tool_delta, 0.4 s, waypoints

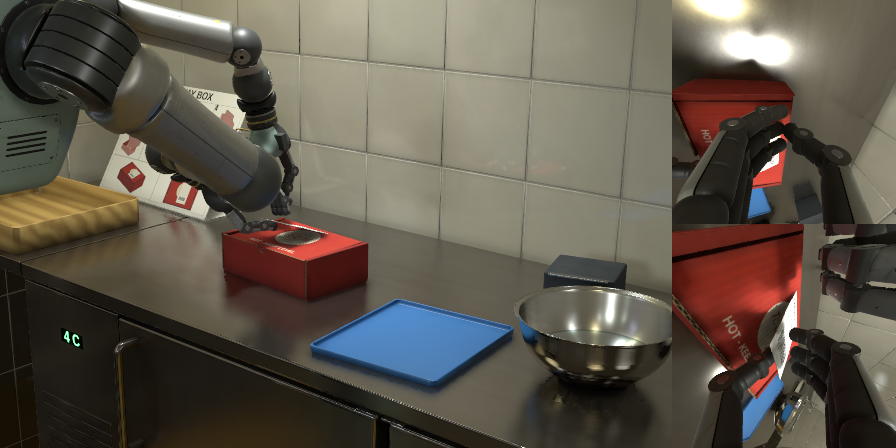R -114 511 1814, 78 57 25, 44 -79 44, 13, tips 0 -16 145, 23 15 146, 0 15 146, -23 15 146. L -107 502 1933, 21 97 8, 69 -21 69, 0, tips 0 8 144, 23 -5 145, 0 -7 147, -23 -2 146. Base. Camera 632, 0 28 96, 100 0 0

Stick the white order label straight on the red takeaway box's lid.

R500486501501500499501t500500500i500501500m500500500r500501500 L453497510500504501500t500498499i500500500m500504499r500500500 B500500500
